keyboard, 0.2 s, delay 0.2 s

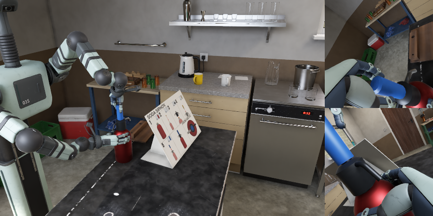R -230 629 1128, 41 14 90, 91 1 -42, 74, tips 14 -1 105, 20 82 106, 5 89 105, -9 92 102. L -224 493 1133, -1 100 0, 43 1 -90, 37, tips 12 -15 104, 20 -64 105, 5 -64 105, -9 -34 56. Base. Camera 788, -1 40 92, 100 2 0

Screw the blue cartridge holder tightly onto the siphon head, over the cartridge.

R> x15 L> x10 thumb 0 -2 0 index 0 2 0 middle 0 2 0
